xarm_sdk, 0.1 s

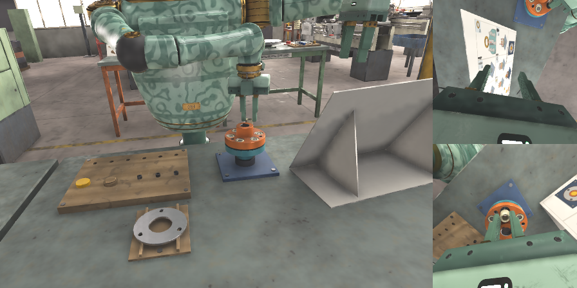R 294 166 121, 0 0 -100, 36 93 0, 21. L 412 387 297, 2 -9 -100, -100 -2 -2, 60. Base. Camera 1065 0 408, -90 8 -43, 11 99 -5
right.set_servo_cartesian([293.7, 165.7, 121.0, 179.9, 0.0, 158.9])
right.set_gripper_position(160)
left.set_servo_cartesian([412.1, 386.9, 296.9, -179.1, -5.4, -89.1])
left.set_gripper_position(467)
base.move(0.0, 0.0, 0.0)

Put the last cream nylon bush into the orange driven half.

right.set_servo_cartesian([293.9, 165.4, 115.7, 179.7, 0.1, 158.9])
right.set_gripper_position(3)
left.set_servo_cartesian([412.0, 386.8, 297.0, -179.1, -5.4, -89.1])
